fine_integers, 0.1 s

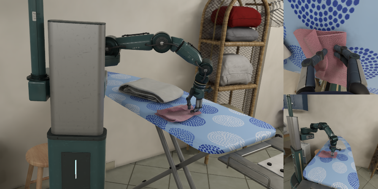R 149 -517 926, 22 13 -97, -84 -49 -25, 14, tips 0 -15 123, 10 14 123, -10 14 123. Camera -1167 -163 1385, 95 -8 -29, -6 -100 6
14927,-51728,92564,-25252,14518,-1849,1446,0,-1501,12254,967,1384,12310,-967,1385,12290

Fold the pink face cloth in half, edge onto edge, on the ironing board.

15086,-51639,92494,-25277,14816,-1831,2006,0,-1901,12254,967,1784,12310,-967,1786,12290
